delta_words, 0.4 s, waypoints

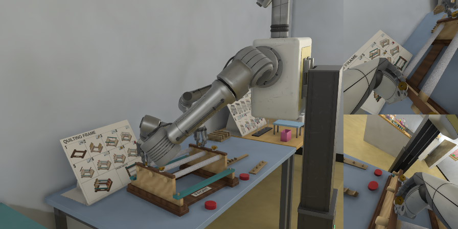R 138 559 1741, 0 100 0, 54 0 -84, 20, tips 16 32 134, 26 68 135, 7 69 135, -11 43 68. L -129 559 1474, 0 100 0, 38 0 -92, 19, tips 15 -32 134, 26 -67 135, 6 -67 135, -11 -44 68. Base. Camera 739, -1 22 98, 100 3 0

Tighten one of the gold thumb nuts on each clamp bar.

R right 1 up 1 cw 44 close 16t501513497i499495499m500494498r500501495 L right 0 cw 44 close 15t501486496i498508498m500507497r500499495 B500500500
